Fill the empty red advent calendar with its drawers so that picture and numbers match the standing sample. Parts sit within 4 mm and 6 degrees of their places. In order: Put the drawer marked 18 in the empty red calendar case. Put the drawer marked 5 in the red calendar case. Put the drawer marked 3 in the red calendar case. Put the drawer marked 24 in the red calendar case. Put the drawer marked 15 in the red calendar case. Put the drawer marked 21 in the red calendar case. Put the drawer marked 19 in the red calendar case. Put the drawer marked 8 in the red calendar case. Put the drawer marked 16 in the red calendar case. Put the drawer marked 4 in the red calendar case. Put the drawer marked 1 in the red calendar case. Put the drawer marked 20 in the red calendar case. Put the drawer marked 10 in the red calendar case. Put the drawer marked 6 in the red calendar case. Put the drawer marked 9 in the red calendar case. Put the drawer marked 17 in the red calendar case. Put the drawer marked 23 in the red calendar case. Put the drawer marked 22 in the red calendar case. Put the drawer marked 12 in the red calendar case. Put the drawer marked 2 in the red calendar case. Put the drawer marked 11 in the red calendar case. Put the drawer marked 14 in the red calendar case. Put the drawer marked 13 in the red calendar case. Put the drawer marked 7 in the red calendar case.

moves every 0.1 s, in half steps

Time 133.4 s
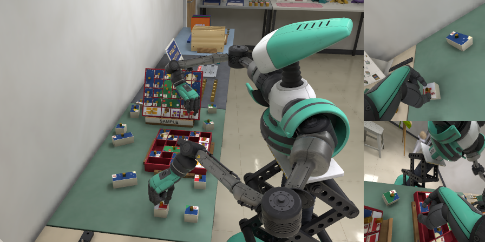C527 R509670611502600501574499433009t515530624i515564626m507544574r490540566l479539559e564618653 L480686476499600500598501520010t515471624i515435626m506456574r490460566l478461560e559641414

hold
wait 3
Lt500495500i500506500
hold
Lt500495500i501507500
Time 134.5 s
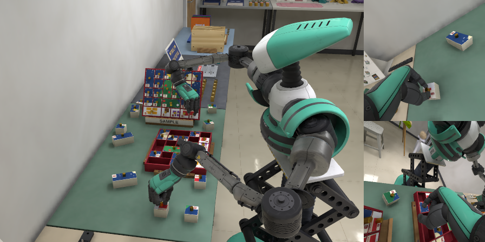C527 R509670611502600501574499433009t515530624i515564626m507544574r490540566l479539559e564618653 L480686476499600500598501520002t515466625i516442627m506456574r490460566l478461560e559642414

R484500501500514500500 L500480500t501492498i501507498
R464500502500530500500 L500460500m500500497r500500497l501500497
R442502503500548500500 L500444502m500500497l500499498
R424504505500562500500 L504436510498504500500
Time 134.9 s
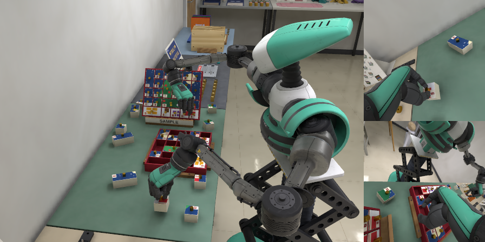C527 R501670611502600500558499419009t515530624i515564626m507544574r490540566l479539559e561617652 L480678476499600500598501520001t515465625i516443626m506456570r490460562l479461556e558639414

R412504506500570502500 L509438524498510500500m500500498r500499498l500499499e484476503
R408504506500576502500 L520454551498520502500
R408504506500578502500 L532474582498532502500
R408506508502576502500e478494491 L543490608498542504500
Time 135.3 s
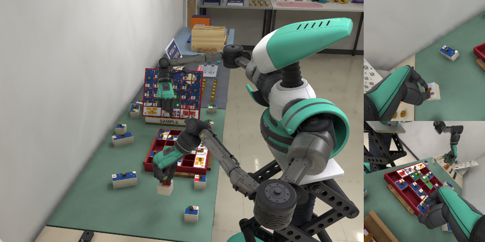C527 R482671612502600500507499400009t515530624i515564626m507544574r490540566l479539559e556616650 L484668487498600499600502505001t515465625i516443626m507456568r490459560l479460555e553637416

R406504508502576502500e482490491 L547496622500546504500
R406502506500576502500e480490489 L550498628500548504500
R406504506500578502500e477492487 L552502628500550504500
R406504506502578502500e471488483 L550500628500552506500
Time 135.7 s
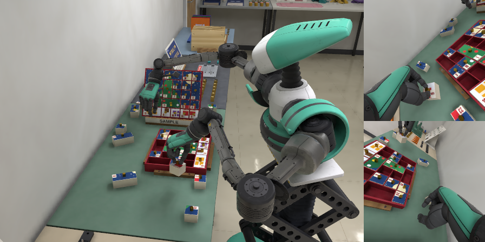C527 R464672613503600499459500409009t515530624i515564626m507544574r490540566l479539559e551614647 L493668511494600499596505474001t515465625i516443626m507456568r490459560l479460555e543640426

R408504506502576502500e467484479 L552500628502550506500
R408504506502576504500 L552500626502550506500
R406506506502578502500 L550500626502550504500e457506576
R408508506502574502500e448490458 L548500628504550504500e462502580
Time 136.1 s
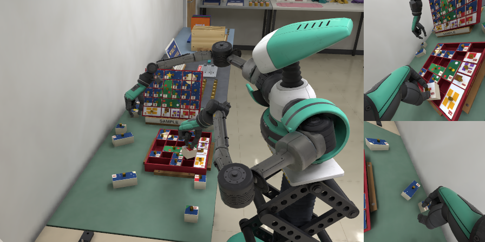C527 R444674614502600499416501446009t515530624i515564626m507544574r490540566l479539559e542610641 L504668539490599501579509440001t515465625i516443626m507456568r490459560l479460555e533641442

R414512504502568502500e446502454 L548500628504550504500e468504585
R432514503502556502500e452504454 L550500628504550504500e472502589
R454510502502540502500e466502464 L550500628506550504500e478500591
R474506501502522502500e481504479 L547502622506548504500
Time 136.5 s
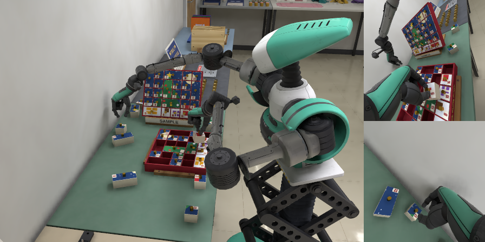C527 R426677615502600499400502491009t515530624i515564626m507544574r490540566l479539559e532611631 L516668571488599508547512413001t515465625i516443626m507456568r490459560l479460555e527641462

L543504614506546504500
R500500500500502502500 L536510594506538502500e497496568
L523520563504524502500e498484542
L511524533504512500500e497482518
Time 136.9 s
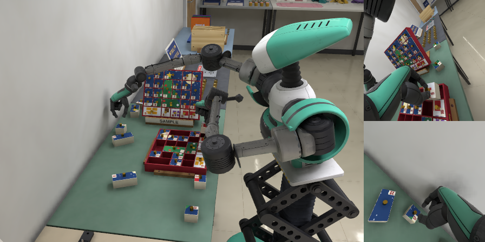C527 R425677616500600499400500495009t515530624i515564626m507544574r490540566l479539559e531611631 L524671591489599513521515403001t515465625i516443626m507456568r490459560l479460555e526639477

L502522510e498488502
L498514500502500500500e498494496
Le498496496
hold
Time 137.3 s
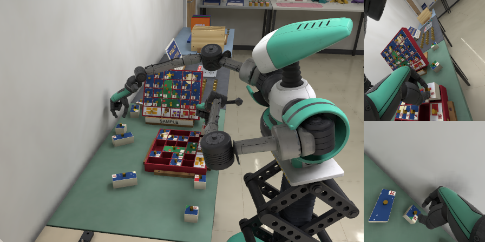C527 R425677615501600499400500495009t515530624i515564626m507544574r490540566l479539559e531611631 L525674593489598514519516403001t515465625i516443626m507456568r490459560l479460555e525637478

R500498500
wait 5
R502500500
hold
hold
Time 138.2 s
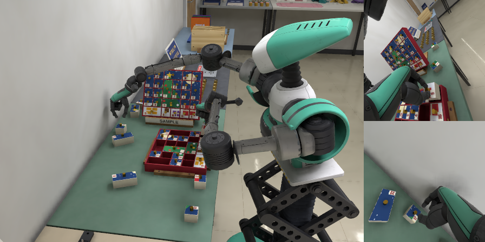C527 R425677615501600499400501495009t515530624i515564626m507544574r490540566l479539559e531611631 L524674593489598514519516403001t515465625i516443626m507456568r490459560l479460555e525637478

R500500500
hold
L500500500
R500502498 L496502500502500498500
R500506498 L492504500504500496500
R500508498 L492506498
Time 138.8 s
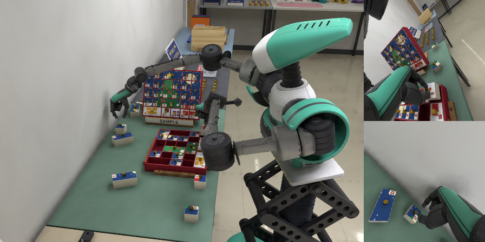C527 R425678615501600499400501495009t515530624i515564626m507544574r490540566l479539559e531612631 L524675593490598516520517403001t515465625i516443626m507456568r490459560l479460555e525638477

R500508498 L498506498
R500508498 L504506496
R500508500502500500500 L506504494
R500506500 L506506494
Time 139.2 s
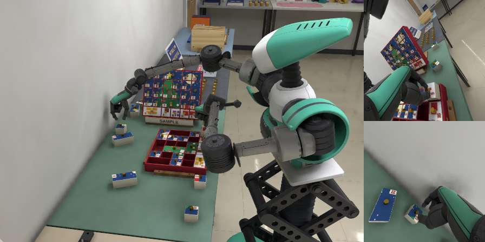C527 R425680615500600499400500495009t515530624i515564626m507544574r490540566l479539559e530613630 L524676592491598516520518404001t515465625i516443626m507456568r490459560l479460555e525639476

R500508500 L502508496
R500508500 L500510500
R500508500 L500512502498500498500
R500508500 L500510502496500496500
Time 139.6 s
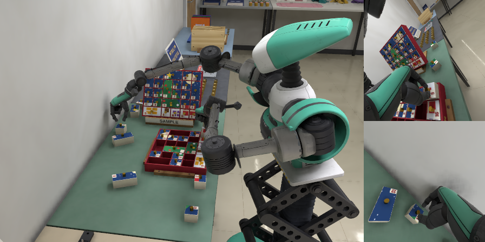C527 R425682615501600500400501495009t515530624i515564626m507544574r490540566l479539559e530613630 L524678592491598516520517403001t515465625i516443626m507456568r490459560l479460555e526640476

R500508500 L498510502494500496500
R500506500 L496510504494500496500
R500506500 L498510504494500496500
R500508500 L498510504492500496500
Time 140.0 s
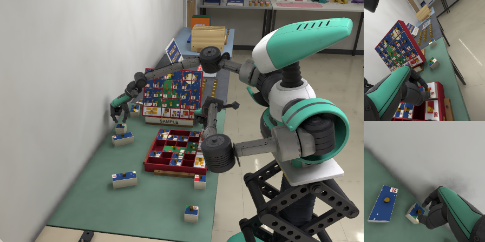C527 R425684615501600500400501495009t515530624i515564626m507544574r490540566l479539559e530614630 L523681592494599511520512403001t515465625i516443626m507456568r490459560l479460555e526640478

R500508498 L498508504492500496500
R500508498 L498508504494500496500
R502508500 L498510504494500496500
R502508500 L498510504494500496500
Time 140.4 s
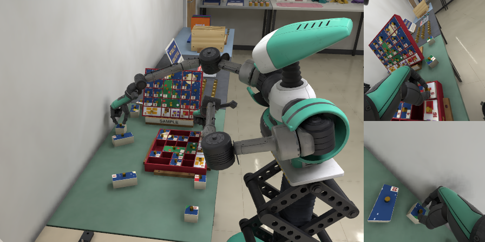C527 R425686615501600500400501495009t515530624i515564626m507544574r490540566l479539559e529615629 L523683593498600506521506402001t515465625i516443626m507456568r490459560l479460555e526640481

R500508500 L498510504494500496500
R500508500 L498510504494500496500
L498508502496500496500
R500502498
